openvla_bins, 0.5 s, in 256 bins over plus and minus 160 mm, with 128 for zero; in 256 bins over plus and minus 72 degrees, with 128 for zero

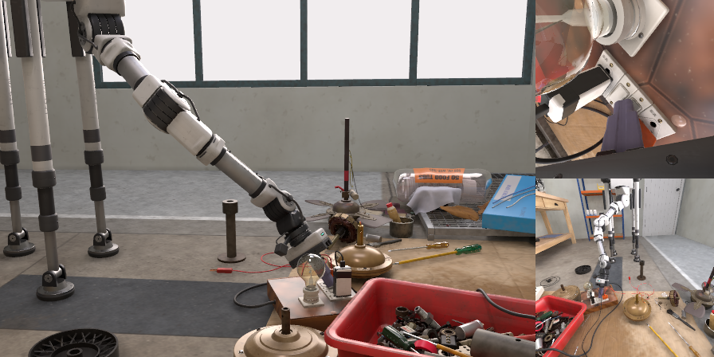R 153 254 1459, 55 83 -9, -72 53 45, 0. Camera 627, -2 -98 -21

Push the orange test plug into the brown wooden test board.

126 106 125 128 128 128 0
